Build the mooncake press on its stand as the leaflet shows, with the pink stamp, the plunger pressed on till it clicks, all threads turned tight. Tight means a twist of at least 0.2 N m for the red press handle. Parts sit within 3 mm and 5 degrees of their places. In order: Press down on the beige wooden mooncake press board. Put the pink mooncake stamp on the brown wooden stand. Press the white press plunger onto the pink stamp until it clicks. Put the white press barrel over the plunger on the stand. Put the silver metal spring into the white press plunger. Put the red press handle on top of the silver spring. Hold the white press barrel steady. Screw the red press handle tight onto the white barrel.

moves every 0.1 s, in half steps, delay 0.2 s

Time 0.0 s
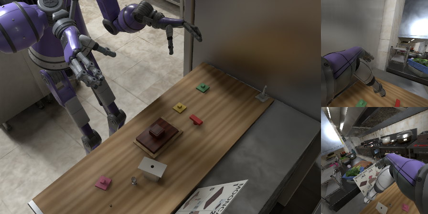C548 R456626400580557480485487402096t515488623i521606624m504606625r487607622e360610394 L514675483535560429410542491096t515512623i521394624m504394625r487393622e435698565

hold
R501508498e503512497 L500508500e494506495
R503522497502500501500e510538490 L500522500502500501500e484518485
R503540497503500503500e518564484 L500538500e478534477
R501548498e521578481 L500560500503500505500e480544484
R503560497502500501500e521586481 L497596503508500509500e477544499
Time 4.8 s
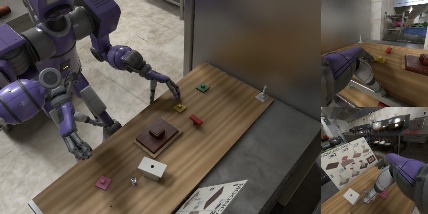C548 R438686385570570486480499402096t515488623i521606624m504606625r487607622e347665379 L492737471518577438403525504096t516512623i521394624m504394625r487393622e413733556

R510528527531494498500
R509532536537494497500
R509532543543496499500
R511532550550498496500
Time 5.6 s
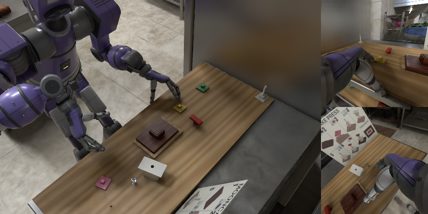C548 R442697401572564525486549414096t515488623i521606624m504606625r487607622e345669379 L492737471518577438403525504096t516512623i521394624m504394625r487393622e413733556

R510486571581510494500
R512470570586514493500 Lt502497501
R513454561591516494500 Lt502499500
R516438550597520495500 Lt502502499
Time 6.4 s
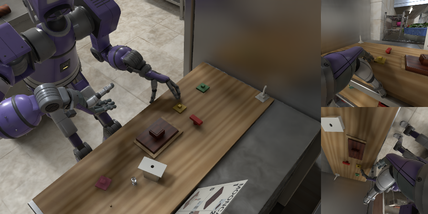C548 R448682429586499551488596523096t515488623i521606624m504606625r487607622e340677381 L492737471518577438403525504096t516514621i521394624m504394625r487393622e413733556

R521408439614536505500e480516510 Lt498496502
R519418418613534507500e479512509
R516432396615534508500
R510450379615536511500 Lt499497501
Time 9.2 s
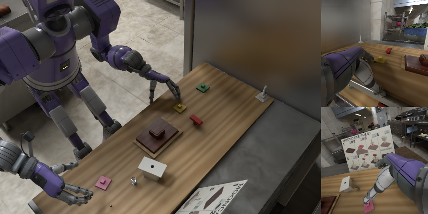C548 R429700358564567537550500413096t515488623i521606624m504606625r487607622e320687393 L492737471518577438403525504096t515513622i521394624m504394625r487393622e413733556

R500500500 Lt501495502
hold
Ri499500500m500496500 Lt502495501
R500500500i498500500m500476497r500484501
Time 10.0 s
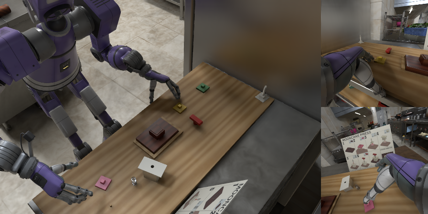C548 R429700358564567537550500413089t515488623i519606624m504578620r487586622e320686393 L492737471518577438403525504096t515513622i521394624m504394625r487393622e413733556

Rr501497481 Lt502492502
Rm500499495r500499493 Lt502493502
Rr500500496 Lt502494501
Lt500500501
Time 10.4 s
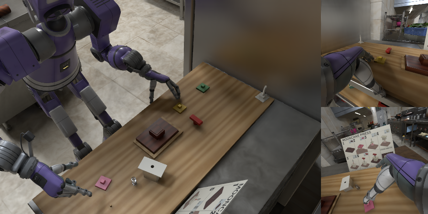C548 R429700358564567537550500413071t515488623i515604624m506544579r490540570e319686393 L492737471518577438403525504096t515513622i521394624m504394625r487393622e414733556

Li499500500m500509500r500502501
Li497500500m500530494r500525500
Li495500500m501552474r501555484
Lm502550454r502562456
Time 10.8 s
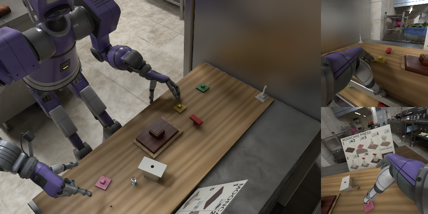C548 R429700358564567537550500413071t515488623i515604624m506544574r490540567e320686393 L492737471518577438403525504096t515513622i521394624m504396625r487394622e414733556

Lt501498501i497500500m502529458r501545451
Lm501509476r502513463
Lt501498501
Lm500500498r500499493
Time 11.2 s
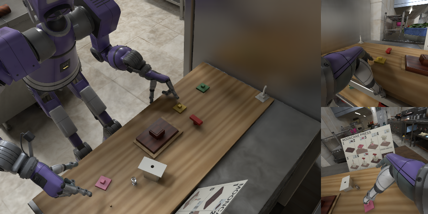C548 R429700358564567537550500413071t515488623i515604624m506544574r490540567e320686393 L492737471518577438403526503073t514514622i516396624m506455582r489459583e413733556

Lt501497501
R500502500t500503501i500497501 L506496499t501498501i500508502r500500499
R500514500500498500500t500509501i500491501 L524484500499496502500i500513502e536506498
R501524498500494500500t500511501i500488501 L548470502498490503500t501498501i500515501e558514485
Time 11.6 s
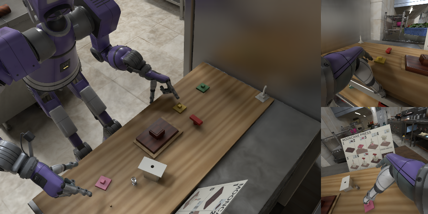C548 R429700358564567537550500413071t515488623i515604624m506544574r490540567e320686393 L492737471518577438403525503073t515514623i515395624m506456575r490459566e413733556

R502530497500488500500t500512500 L570458501495484504500i500511500e570520461
R502528497500482500500t500512500i500496498 L589452500494478505500i500510500e580522439
R502526497500480500500t500513500i500494499 L593450500493476507500t501491503i500503500e585516433
R501524498500478500500t500507500i500489500 L594452503493474507500t500477505i501517499m500500497r500500498e586508431
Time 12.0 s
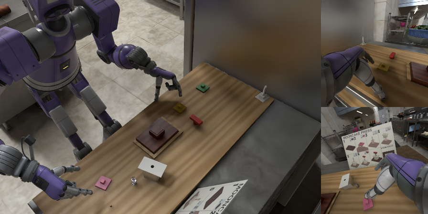C548 R429704358562567540554500416053t515500624i515591626m506544574r490540567e320689393 L501731471520576438403523497066t515515622i515411626m506456575r490460566e424735552

R501522498500478500500t500505500i500495500 L594458503493474507500t500496501i500503500m500500499r500500499
R501520498500478500500t500504500i500495500 L598462504494476505500t500497499m500500501r500500501
R502520497500478500500t500505500i500495500r500500499 L601468503492476504500t500498498r500500501
R501522498500478500500t501519497i502480497m500500497r500500497 L599474502492476504500t500493499m500500501
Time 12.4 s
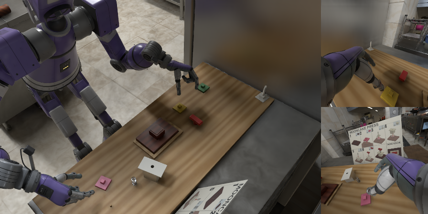C548 R429709358555567549567500425037t515511624i515582626m506544574r490540567e325693393 L521722471527574438404517478043t515498627i516425625m506456573r490460565e442737538

R501522498500478500500t500502500i500497500m500500499r500501500 L602478502492474504500t500491499
R502520497500478500500t499496500i499505500m500500501r500500501 L602484502490474503500t500490500
R504520498500478500500t499491501 L602492502490476503500t500485499i501517497m500500498r500500498
R503522500500478500500 L605498504490476503500t500499500i500500499m500500499r499500500e555466461
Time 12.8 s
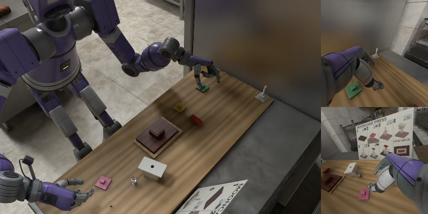C548 R429714358547567558578500437018t516523623i516569624m506544572r490540565e332697392 L543715472535571439409511461042t515494625i515419626m506456575r490460566e457733526

R503522500500478500500 L605504504490474503500t500496500i500501500r500500501e553464464
R503522500500482500500 L602510502492474501500t499503500i499491501m500500501r500500501
R501524498500486500500 L602516502490476500500t500501500
R501522498499490502500 L596520503491478499500t500502500
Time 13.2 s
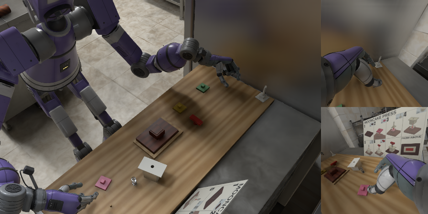C548 R429718358537567565587500451032t515515624i515579625m506544574r490540566e339699390 L566714472543568441417505445031t515486624i515423625m506456573r490460566e469726517

R500514500 L582520502493480500500
L562518500496486499500
L532512501
hold
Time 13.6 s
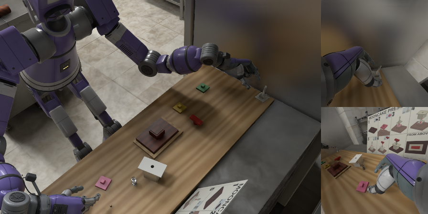C548 R429722358531567567591500458032t515514624i515579625m506544574r490540566e344700390 L586718473551565444426500432034t515487624i515420625m506456574r490460566e478717509

hold
hold
R506506512t500505500i500497500
R513514524t500506500i500495500
